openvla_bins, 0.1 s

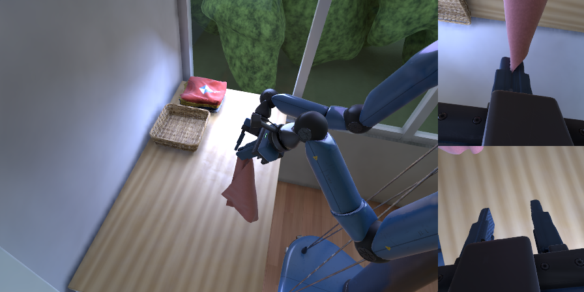R 96 19 1145, -43 89 12, -89 -44 8, 50. L 68 21 833, -64 28 72, -37 71 -60, 5. Base. Camera 1036, 3 -66 -75

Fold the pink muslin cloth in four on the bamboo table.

128 128 128 128 128 128 135 128 128 128 128 128 128 1 128 128 128
